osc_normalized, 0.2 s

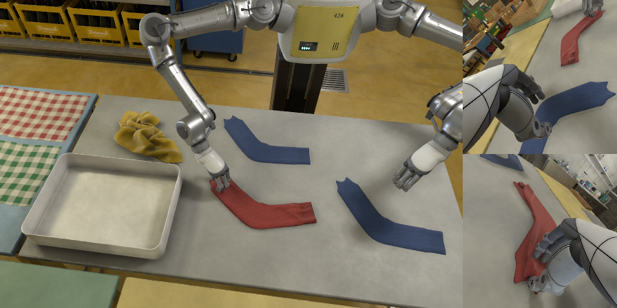R 578 -376 20, 10 7 -99, 74 66 12, 33, tips 14 20 134, 25 69 135, 6 70 135, -12 69 131. L 665 203 176, 0 -1 -100, -59 81 0, 44, tips 14 -21 134, 25 -81 135, 7 -81 135, -11 -81 131. Base. Camera 1276 -343 1065, -62 1 -79, 0 100 1

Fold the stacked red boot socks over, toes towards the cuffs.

[0.014, 0.011, -0.001, 0.000, 0.000, 0.000, 0.58, 0.003, 0.022, 0.001, 0.000, -0.020, 0.000, 0.000, -0.018, 0.000, 0.001, -0.020, 0.000, 0.000, 0.000, 0.000, 0.000, 0.000, 0.000, 0.14, 0.000, 0.000, 0.000, 0.000, 0.000, 0.000, 0.000, 0.000, 0.000, 0.000, 0.000, 0.000, 0.000, 0.000, 0.000]
